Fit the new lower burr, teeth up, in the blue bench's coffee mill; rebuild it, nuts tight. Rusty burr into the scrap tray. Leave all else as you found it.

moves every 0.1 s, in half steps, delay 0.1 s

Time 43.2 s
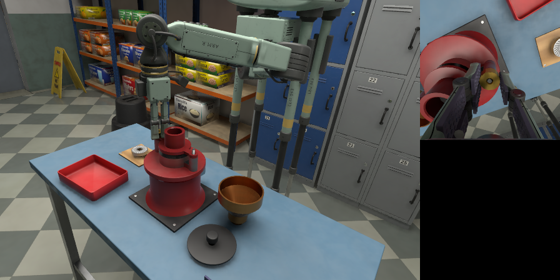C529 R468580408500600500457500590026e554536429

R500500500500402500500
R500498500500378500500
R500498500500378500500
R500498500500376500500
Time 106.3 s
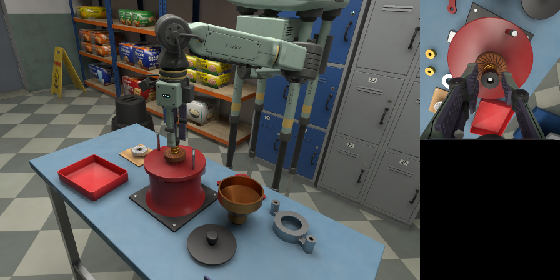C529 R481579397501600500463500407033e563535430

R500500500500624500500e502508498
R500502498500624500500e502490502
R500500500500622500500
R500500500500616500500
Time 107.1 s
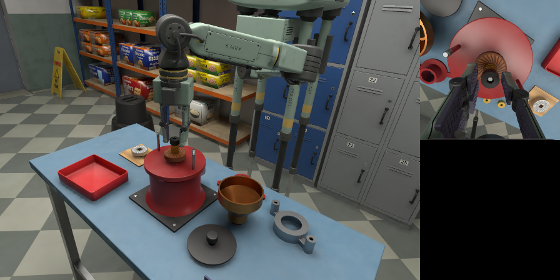C529 R481579397500600500401500515033e563537430

R500500500500450500467
R500500500500400500500
R500500500500380500500
R500500500500378500500
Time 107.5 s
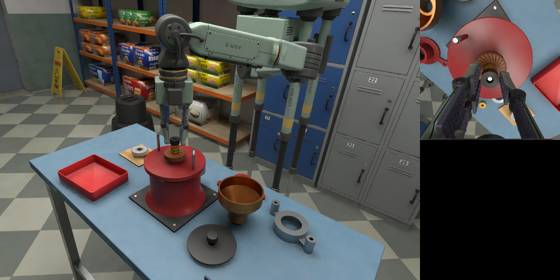C529 R480579397500600500405500470025e563535430

R502500500500376500500
R502500500500374500500e503470510
R502500500500378500500
R502500500500378500500
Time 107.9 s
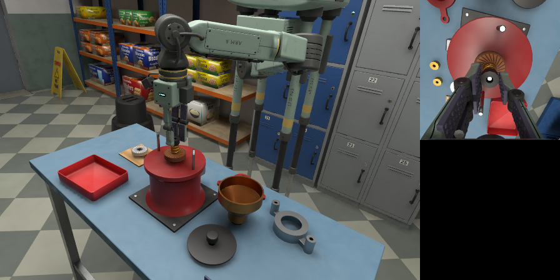C529 R480579397500600500464500407024e563530431

R502500500500376500500
R502500502500378500500
R502500502500376500500e502496502
R502500502500378500500
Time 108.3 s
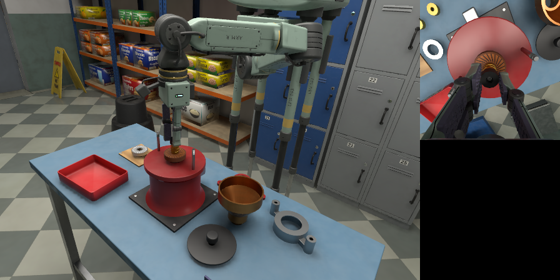C529 R480579397500600500550500413024e563525433

R502500502500376500500e502500500
R502500502500378500500e502506498
R500500502500378500500
R500500502500376500500e500502500
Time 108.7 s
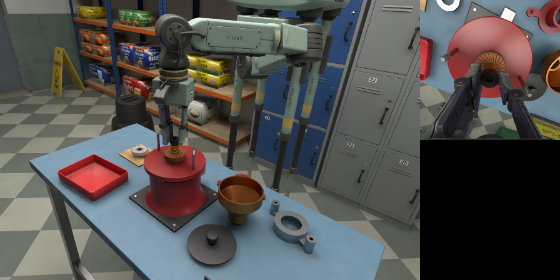C529 R481579397500600500599500485024e563525433

R500500502500376500500e504502500
R500500502500378500500e502500500
R500500502500376500500e504502500
R498500502500376502500
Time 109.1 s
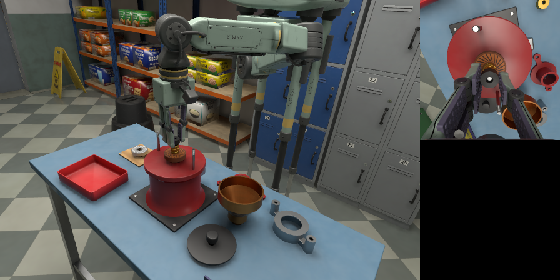C529 R481578397500600500574500568024e563525434

R498500502500378502500
R500500500500386500500
R500496500502424500500e496486506
R498494500500470500500
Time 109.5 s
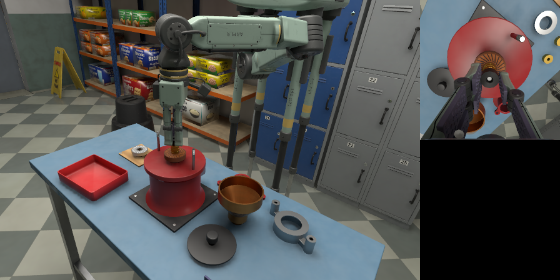C529 R481578397500600500500500600024e563521435

hold
R500498500
hold
hold
R500488500
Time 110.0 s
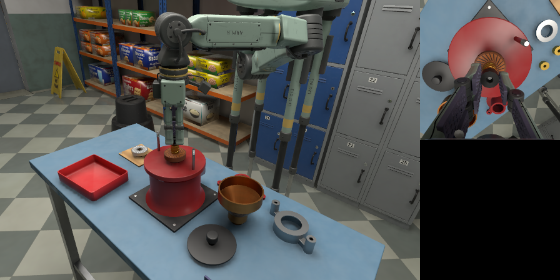C529 R481578397500600500494500600024e563520435

R500476502500508500500
R507468509500544500500
R517472517500584500500
R526484526500604500500
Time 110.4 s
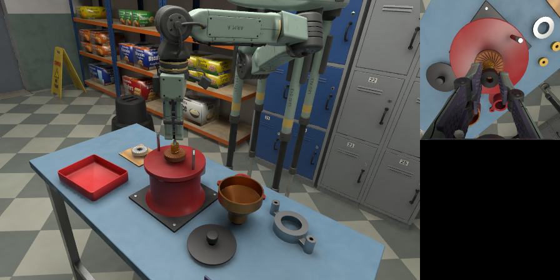C529 R481574398500600500499500600024e563519436

R529498534502608500500
R530512532500608498500
R526524528500612498500e535544493
R518534521502610500500
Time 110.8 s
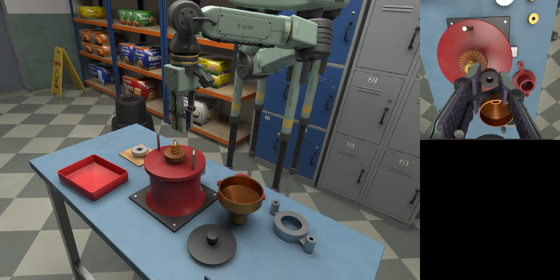C529 R487572404500600499574501567024e571523436

R513542515502608500500
R507546509500610498500
R504546504500600500500
R502550502500566500500
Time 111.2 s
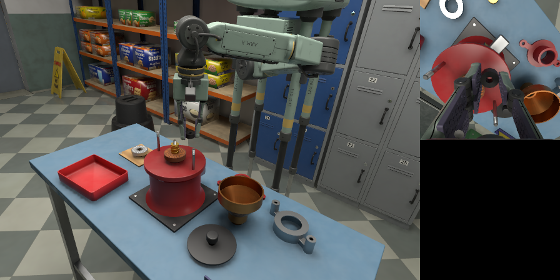C529 R490579408500600500600500504024e575534434

R502550500500526500500
R500538500
R500522502500500500512
R500510500
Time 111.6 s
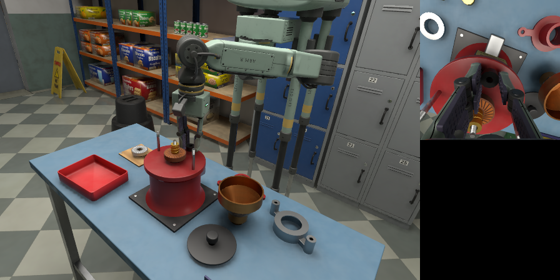C529 R490590408500600501594500465024e576540433

hold
hold
hold
R500500500
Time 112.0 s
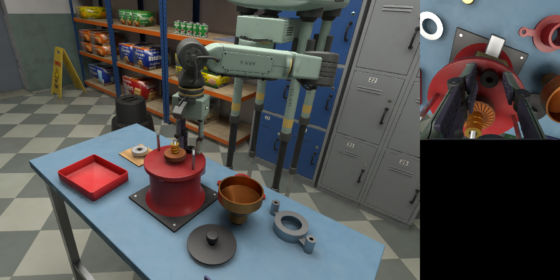C529 R490591408500600500594500466036e576540433

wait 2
R500472500
R500442500
R496420498
R491422491
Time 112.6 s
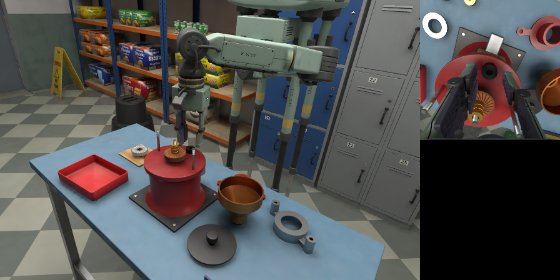C529 R490586408500600500594500466036e576537433

R474438472
R461462455
R460494453
R463520459
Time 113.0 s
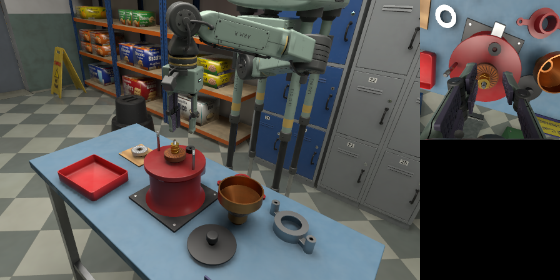C529 R484572401500600501594500466036e568531433

R478548476
R493562491498500502464
R500550500
R502530500
